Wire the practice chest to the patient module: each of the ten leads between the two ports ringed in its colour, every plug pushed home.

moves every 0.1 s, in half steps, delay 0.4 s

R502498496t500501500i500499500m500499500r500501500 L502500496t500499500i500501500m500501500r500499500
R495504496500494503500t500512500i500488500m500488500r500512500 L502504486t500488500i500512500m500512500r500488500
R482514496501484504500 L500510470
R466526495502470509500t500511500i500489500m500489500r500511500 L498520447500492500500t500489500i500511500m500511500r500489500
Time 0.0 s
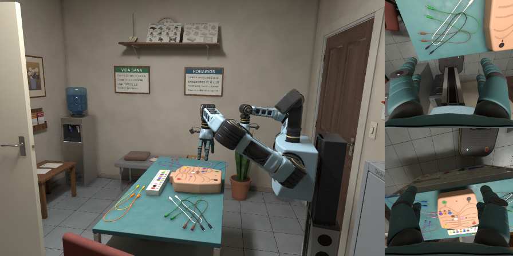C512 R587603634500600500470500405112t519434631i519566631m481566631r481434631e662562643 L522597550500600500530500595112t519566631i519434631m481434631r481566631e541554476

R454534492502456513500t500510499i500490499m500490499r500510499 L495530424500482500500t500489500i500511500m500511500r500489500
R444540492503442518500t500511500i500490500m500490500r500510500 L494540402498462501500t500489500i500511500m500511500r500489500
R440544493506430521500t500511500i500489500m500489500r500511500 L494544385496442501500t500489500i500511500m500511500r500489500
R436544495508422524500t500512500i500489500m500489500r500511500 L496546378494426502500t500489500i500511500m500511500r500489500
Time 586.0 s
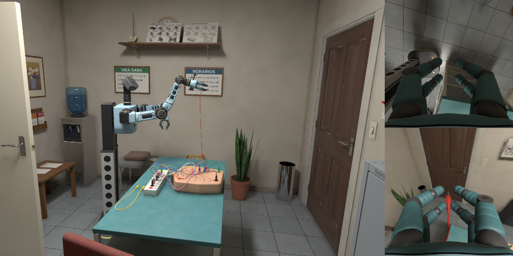C512 R528520763595525519520500402017t518484631i519517631m481510631r481488631e440572740 L433627869499600510599500511024t519520631i519480631m481480631r481521632e372585907

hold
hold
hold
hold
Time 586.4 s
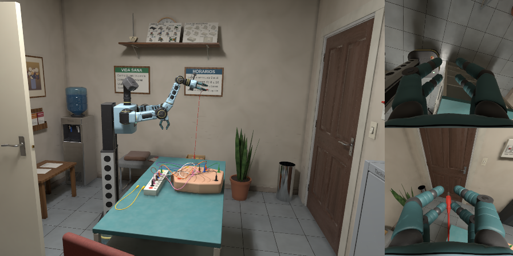C512 R528520763595525519520500402017t518484631i519517631m481510631r481488631e440572740 L433627869499600510599500511024t519520631i519480631m481480631r481521632e372585907

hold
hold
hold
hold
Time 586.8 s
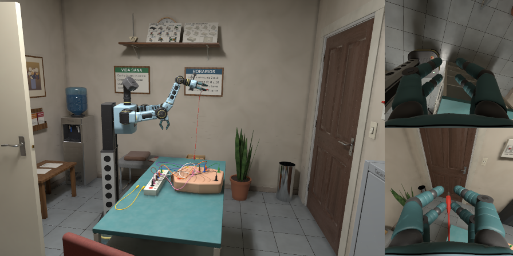C512 R528520763595525519520500402017t518484631i519517631m481510631r481488631e440572740 L433627869499600510599500511024t519520631i519480631m481480631r481521632e372585907

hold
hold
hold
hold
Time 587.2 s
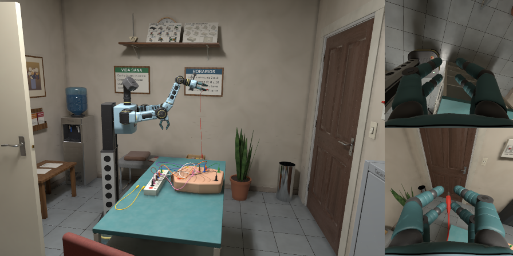C512 R528520763595525519520500402017t518484631i519517631m481510631r481488631e440572740 L433627869499600510599500511024t519520631i519480631m481480631r481521632e372585907

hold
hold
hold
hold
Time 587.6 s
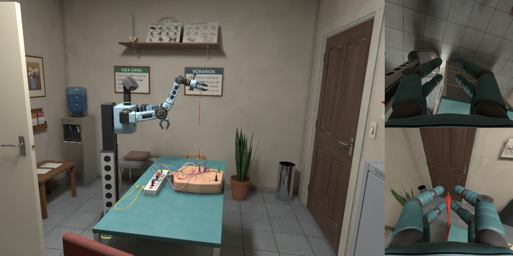C512 R528520763595525519520500402017t518484631i519517631m481510631r481488631e440572740 L433627869499600510599500511024t519520631i519480631m481480631r481521632e372585907

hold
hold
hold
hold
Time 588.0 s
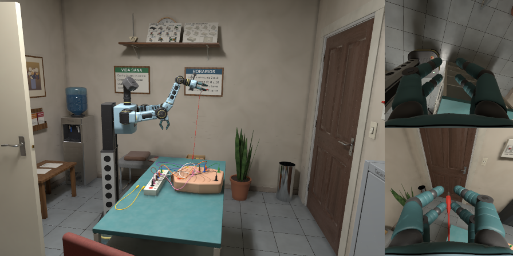C512 R528520763595525519520500402017t518484631i519517631m481510631r481488631e440572740 L433627869499600510599500511024t519520631i519480631m481480631r481521632e372585907

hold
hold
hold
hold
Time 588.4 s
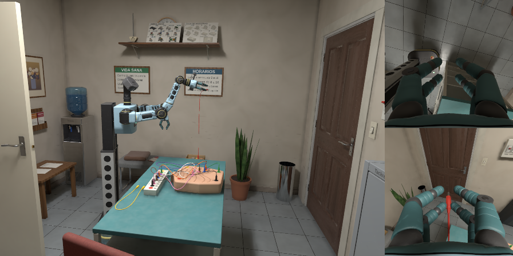C512 R528520763595525519520500402017t518484631i519517631m481510631r481488631e440572740 L433627869499600510599500511024t519520631i519480631m481480631r481521632e372585907

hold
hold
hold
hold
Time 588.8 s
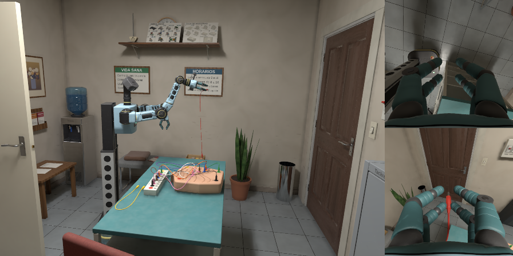C512 R528520763595525519520500402017t518484631i519517631m481510631r481488631e440572740 L433627869499600510599500511024t519520631i519480631m481480631r481521632e372585907

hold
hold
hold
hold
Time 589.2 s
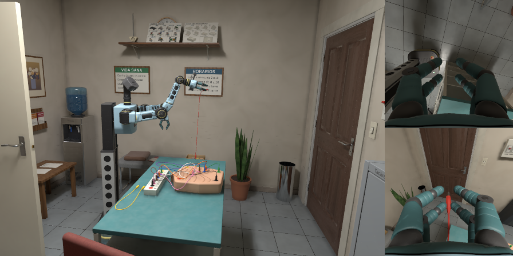C512 R528520763595525519520500402017t518484631i519517631m481510631r481488631e440572740 L433627869499600510599500511024t519520631i519480631m481480631r481521632e372585907

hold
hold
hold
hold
